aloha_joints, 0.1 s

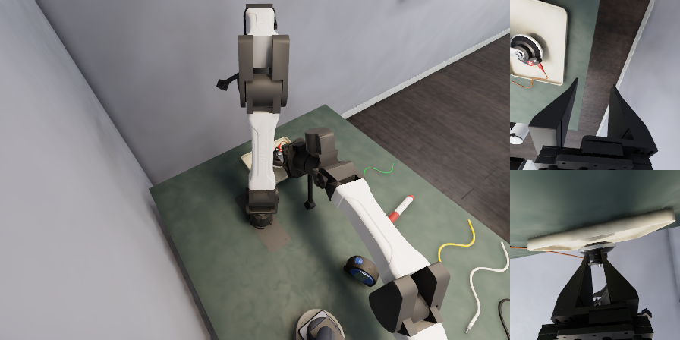R joints 75 77 15 32 81 -6, 218 385 863, 6 83 -55, -100 7 0, 19. L joints -58 19 77 85 89 -58, 206 595 966, 0 -2 -100, 1 100 -2, 50. Camera -119 61 1457, 33 50 -80, 83 -55 0
[-1.006, 0.328, 1.343, 1.487, 1.557, -1.012, 0.67, 1.313, 1.349, 0.257, 0.554, 1.416, -0.100, 0.25]

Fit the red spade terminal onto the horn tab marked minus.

[-1.006, 0.329, 1.343, 1.487, 1.557, -1.012, 0.67, 1.313, 1.335, 0.325, 0.525, 1.415, -0.100, 0.11]
